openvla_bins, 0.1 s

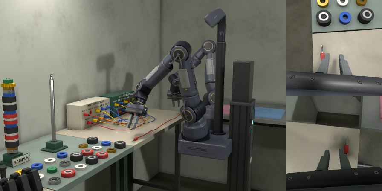R 236 69 2446, 12 77 62, 97 5 -24, 24. L -65 165 1837, -30 92 -26, -80 -10 59, 24. Base. Camera 526, 0 -99 -16

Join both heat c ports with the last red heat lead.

136 131 129 127 138 129 55 134 133 124 128 117 126 55 128 128 128
